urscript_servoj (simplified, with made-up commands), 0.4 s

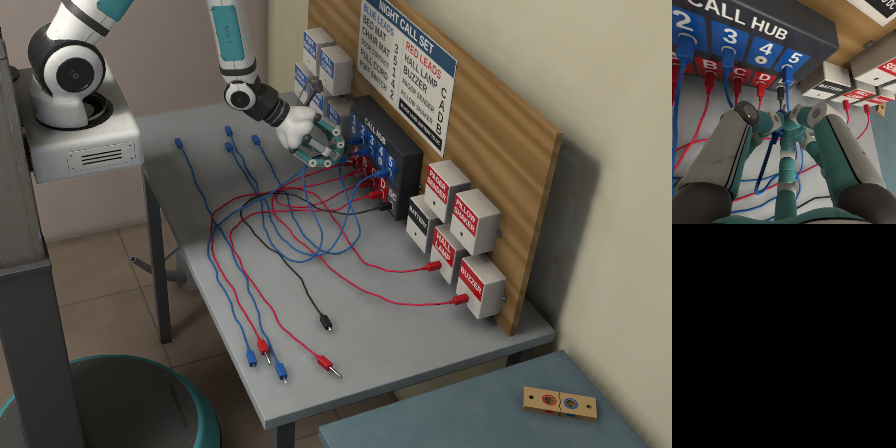R joints -5 36 134 32 -45 104, 592 -51 177, 74 -32 -59, -56 -78 -27, 4, tips 0 -8 141, 8 -3 140, 5 7 141, -3 13 144, -9 -12 143. Torso joints 791. Base. Camera -97 -1507 1201, 35 72 -60, 92 -40 5
servoj([-0.0822, 0.6348, 2.3406, 0.5609, -0.7938, 1.8069])
rq_move(249)
set_thumb([0.000, -0.008, 0.141])
set_index([0.008, -0.003, 0.140])
set_middle([0.005, 0.007, 0.141])
set_ring([-0.003, 0.013, 0.144])
set_little([-0.009, -0.012, 0.143])
set_torso([0.791])
set_base([0.000, 0.000, 0.0000])

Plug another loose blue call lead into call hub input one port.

servoj([-0.2469, 0.6722, 2.3193, 0.4755, -0.8252, 1.8177])
rq_move(226)
set_thumb([0.000, 0.010, 0.127])
set_index([-0.017, 0.005, 0.118])
set_middle([-0.012, -0.016, 0.116])
set_ring([0.012, -0.017, 0.115])
set_little([0.018, 0.009, 0.116])
set_base([0.000, 0.000, 0.0001])
